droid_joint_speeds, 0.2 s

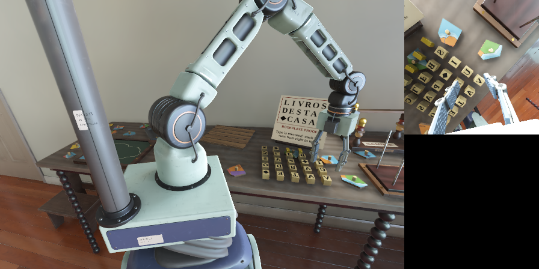R joints 62 41 -21 96 19 47 -34, 148 -506 83, 0 1 -100, -84 -54 -1, 70. Torso joints 337. Base. Camera -397 -31 488, 91 -6 -42, -9 -99 -7

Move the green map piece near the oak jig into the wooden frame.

[0.35, 0.44, 0.02, -0.87, 0.01, 0.43, -0.12, 0.49, 0.000, 0.000, 0.000, 0.00]
